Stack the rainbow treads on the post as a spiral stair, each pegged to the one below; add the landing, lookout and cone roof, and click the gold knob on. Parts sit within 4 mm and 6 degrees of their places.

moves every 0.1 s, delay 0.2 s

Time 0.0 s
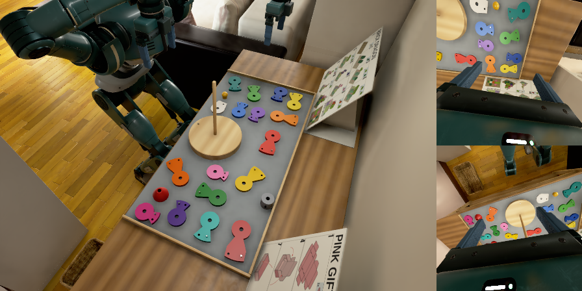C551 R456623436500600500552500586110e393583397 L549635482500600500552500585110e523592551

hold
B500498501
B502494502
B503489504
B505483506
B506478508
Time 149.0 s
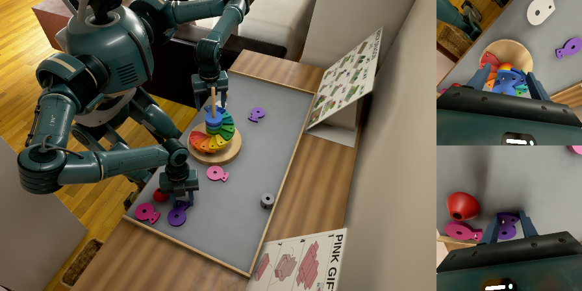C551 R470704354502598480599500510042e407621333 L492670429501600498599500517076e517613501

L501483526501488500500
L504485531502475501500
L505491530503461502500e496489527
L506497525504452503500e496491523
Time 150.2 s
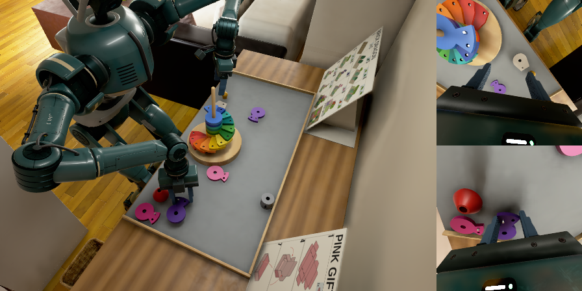C551 R470698355502598480599500510042e406619333 L500665451488599497476500597076e514608526

R506462525500493500500 L515507502496449503500
R507461528500489501500 L515507501496448503500e494500518
R508462528500486501500 L516507500496448502500e494497515
R508462529500484500500 L516507500495449500500e494497513
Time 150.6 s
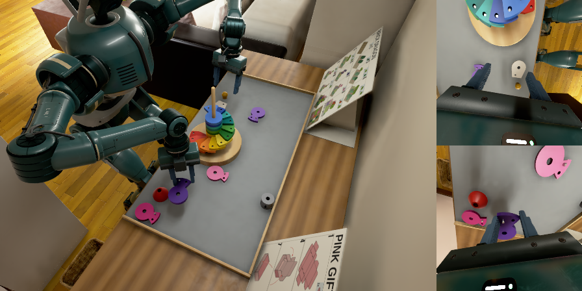C551 R472682364505598480598499519042e407613335 L506668452490598483414500551076e512610535

R508463530500483500500 L517507501495449499500
R508463530500483500500 L517507501495448499500
R508463530500483500500e512479514 L518508501495448498500
R508463531500482500500e512478515 L517508502496448497500
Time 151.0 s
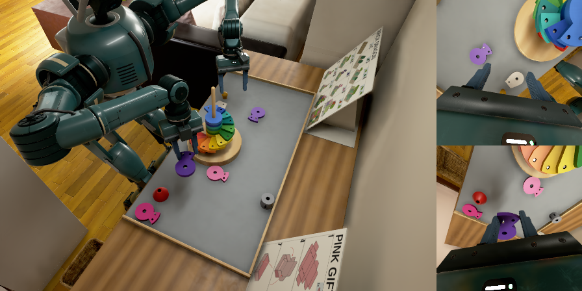C551 R476665377509598481591500542042e412604339 L514671452507596474403500476076e510609540

R508463532500482500500 L517507503497448497500
R509464532500483500500 L517507503497448496500e506491476
R509465532500483500500 L516508504498448495500e506490469
R508466533500483500500 L515508505499448495500
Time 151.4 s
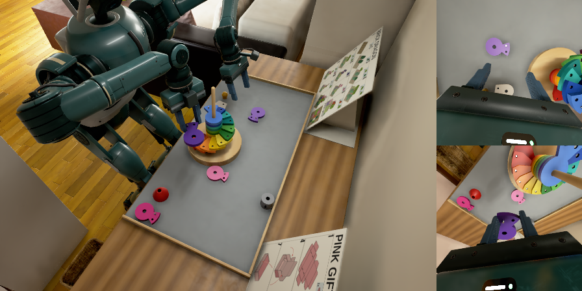C551 R479649391514598484576500565042e418595345 L521675453529594483449500414076e511606536

R508467535500484500500 L515508505500448495500
R509470535500486500500 L515509506501448495500
R509474535501489500500 L516510506502448495500e505503463
R508481534501492500500 L518514505502452496500e504507465
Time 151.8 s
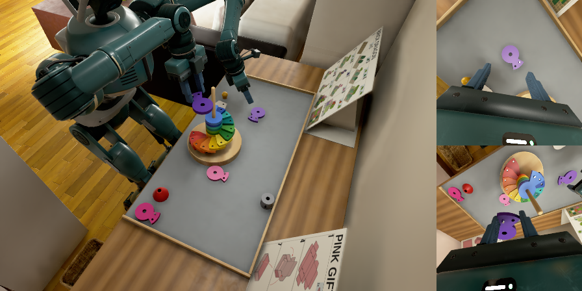C551 R483634406517598488558500582042e425588354 L528679455539592510525500403076e514604521

R508490533500495500500 L522518504502458497500
R507499528e513492521 L521520503502470498500
R506506521500499500500 L516520502501487499500
R503509513 L510515501500497499500
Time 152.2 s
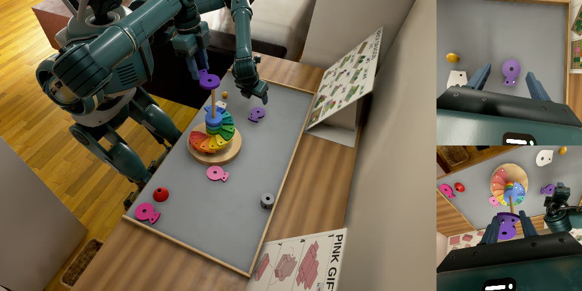C551 R487627421518598490549501587042e433583364 L537685457527589537581500441076e516608507

R501510506 L504509500
R500509501 L501505499
R500507499
R500504499
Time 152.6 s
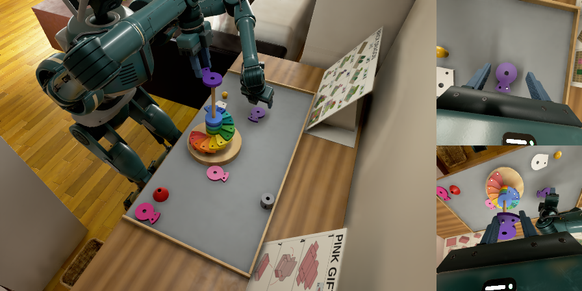C551 R488631426518598490548501588042e436583369 L541691457525588539585500447076e517612503

R500501500
hold
hold
R500500500
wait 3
R500505500
R501511500500501499500
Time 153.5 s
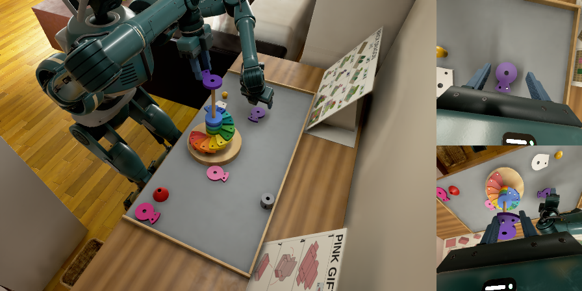C551 R488632426518598490548500588042e437583368 L541691457525588539584500446076e517613503

R501513500
R500511500
R500511500
R500511500
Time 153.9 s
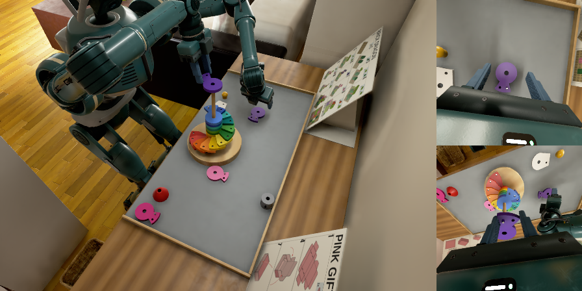C551 R489636426519598490549500587042e437585368 L541691457525588539584500446076e517613503

hold
R500502500
hold
hold
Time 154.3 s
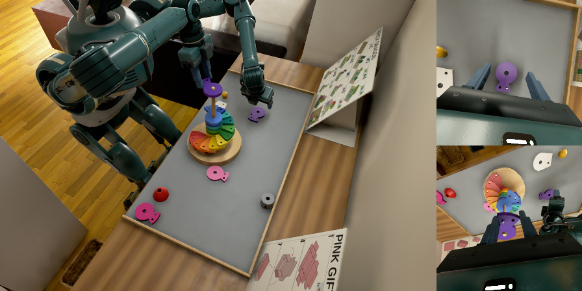C551 R489640426518598490549500587042e438586367 L541691457525588539584500446076e517613503

R500507500 L499505501
R500516500 L499512501
R500530500e505508498 L500520501
R500541500e508512498 L500525500500501500500
R500543500e510515497 L500522500
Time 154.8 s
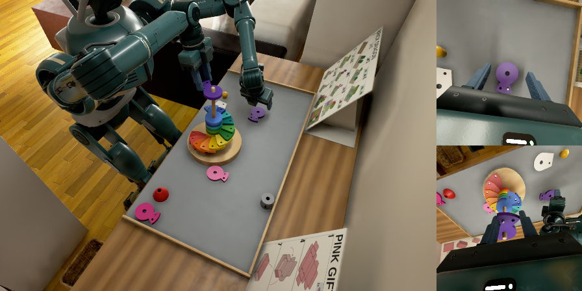C551 R489644426519598490549500587042e439588367 L540694457525588539585500447076e517614503

R500538500e509514498 L500514500
R500527500 L500507500500500500500
R500517500
R499511500
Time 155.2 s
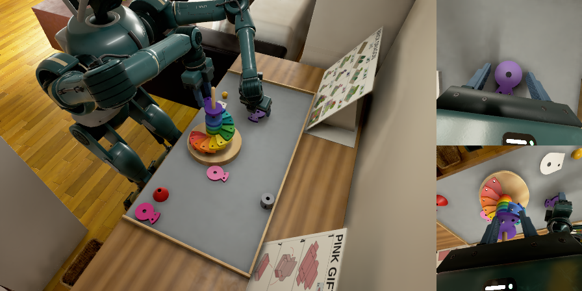C551 R489661425518598490549500587042e443593366 L540703457525588539584500446076e518619501

R500508500
R500504500
hold
R500501500
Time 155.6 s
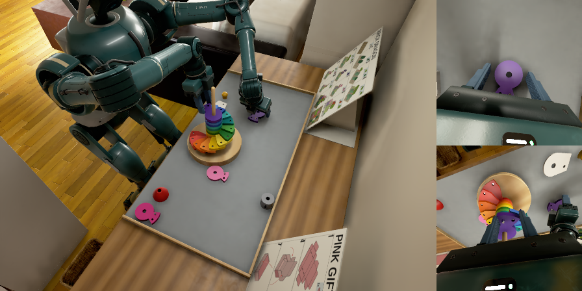C551 R489667425519598490549500587042e445596366 L540703457525588539584500446076e518619501

hold
R500501500500500501540 L500500500500500500460
R500501500500500501540 L500500500500500500460
R500501500501500500540 L500500500500500500460
R500500500501500500540 L500500500500500500460
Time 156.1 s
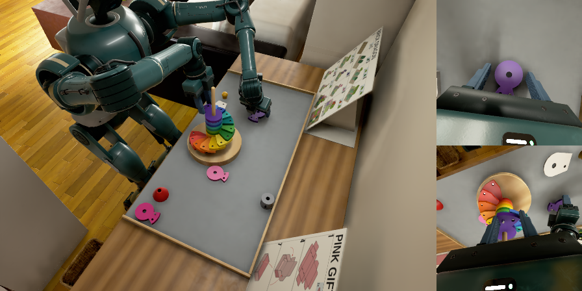C551 R489667426518598489549500587043e445596366 L540703457525588539584500446071e518619501

R500500500500500500536 L500500500500500500490
L500500500500500500490
L500500500500500500490
hold
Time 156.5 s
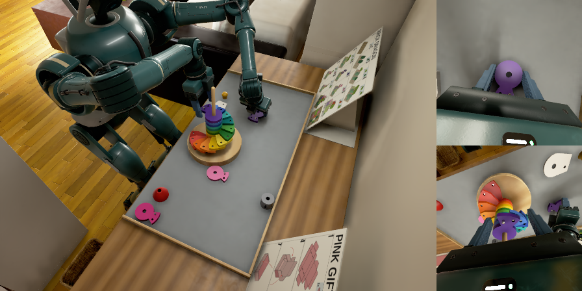C551 R489668426518598490549500587079e445596366 L540703457525588539584500446055e518619501

R499499500 L500499500
R496494502 L500495500
R492488502 L500490500
R486481495500502500500 L498482499
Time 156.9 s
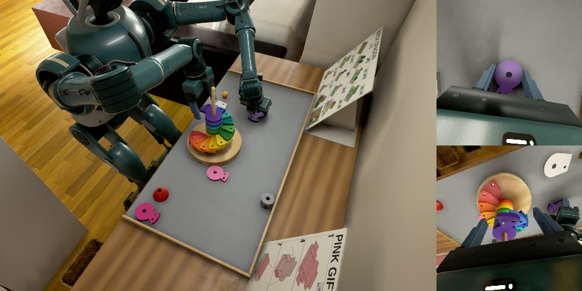C551 R488668426518598490549500587097e445596366 L540703457525588539584500446055e518619501

R480476484501506501500 L496473496
R475472469502519502500e467486477 L491465491500504500500
R472471459503533504500e460486474 L487459487500509500500
R474474459505543505500e460490476 L483456484501516500500
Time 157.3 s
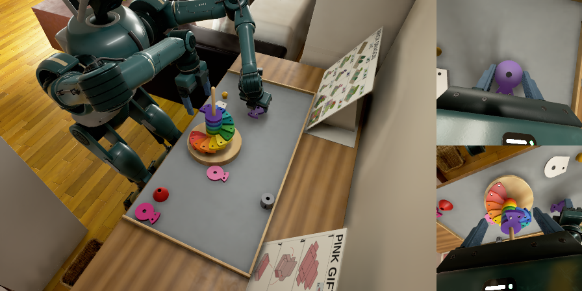C551 R483660423517598490552500585097e439592362 L539695456525589539584500446055e517615502

R478479463507549505500e463494479 L481455480501522501500
R481482467508553504500e464497482 L481455479500528501500
R483484469508554502500e463499483 L480455478500531500500
R484485471508553500500e461501484 L479456477500532500500
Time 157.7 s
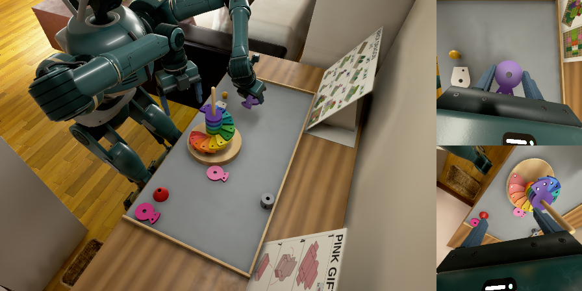C551 R471648406505599491592499540097e422588352 L532677449534588533569500428055e514604502

R485486471508552499500e459504485 L478456476500532500500
R486489470507553497500e457508485 L478457476500533500500
R487492468506553496500e456511486 L477457476500533500500
R487496467506553495500e456513489 L476457475500532500500
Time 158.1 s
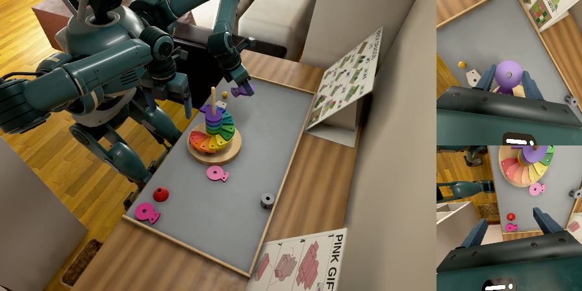C551 R464641393502600502592499461097e404589345 L523657440545588513527500404055e510593505

R487500467504553493500 L475459475500532500500
R487505467502552492500 L474461475500528500500
R488510467501553492500e470529490 L473465475500523501500
R488517468500553492500e478531491 L473474475500516501500
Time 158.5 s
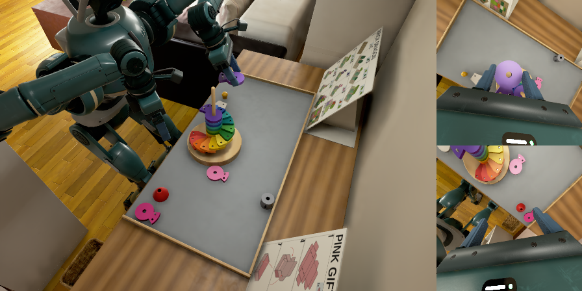C551 R458639379514599505534500406097e385595340 L512638429546588490478501403055e506587507

R489523470498553493500e485526493 L475485477500510500500
R490527474496553493500e493515497 L479496482500505500500
R491529477495553494500e500506498 L484505487499502500500
R491532480494553495500e512496500 L491510492
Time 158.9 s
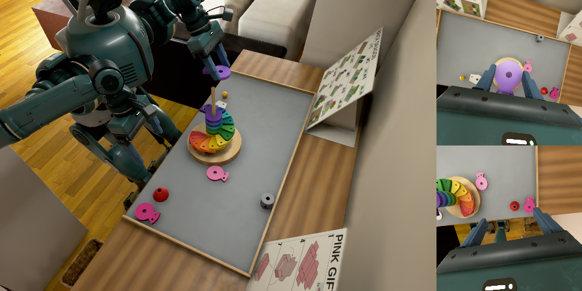C551 R453646365524596489456500410097e374608336 L500626419542588479453501412055e502583501

R490535482493553496500 L497511497
R489540483492553498500 L499509500
R488546483492550499500 L500506500
R488550483493540500500e528514494
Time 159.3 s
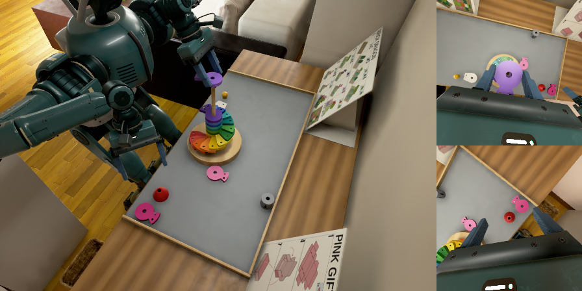C551 R448661355512593464405500469097e378608336 L495630415541588477452500412055e501583497

R489550483496528500500e516529492
R492541488498515500500e506527493
R495529493499505500500e501520496 L500500500
R498518497
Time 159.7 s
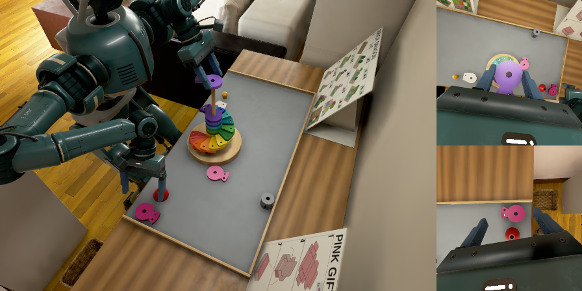C551 R443682348486589456404500529097e389613333 L495631415541588477452500412055e502583497

R500510499
R501504500
hold
hold
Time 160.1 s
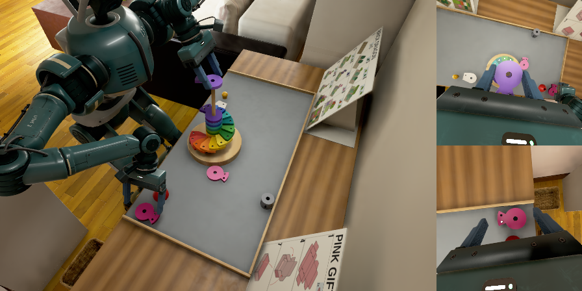C551 R442692346484588456406500533097e390619332 L495631415541588477452500412055e502583497

R500500500 L500506500
L500511500500501500500
L500512500
L500511500
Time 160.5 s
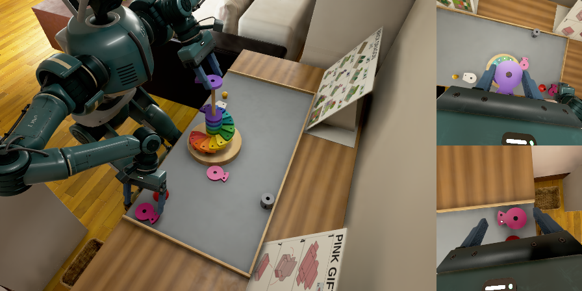C551 R442692346484588456406500533097e390619332 L495632415541588477452500412055e502584497

L500511500
L500511500
L500507501
hold
